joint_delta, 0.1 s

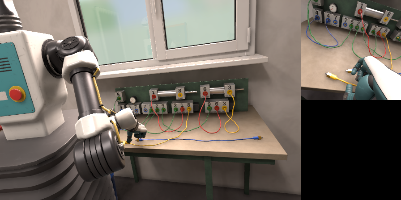R joints -48 17 136 -5 -45 57, 235 -267 37, 18 32 -93, 86 -51 0, 14, tips 17 26 107, 17 68 108, 6 43 74, -10 40 66, -21 39 60. Torso joints 335. Base. Camera -549 -449 478, 95 8 -29, 4 -99 -14

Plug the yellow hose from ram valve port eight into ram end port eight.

R497515495499508518501t500500500i500500500m500500500r500500500l500500500 B506534488
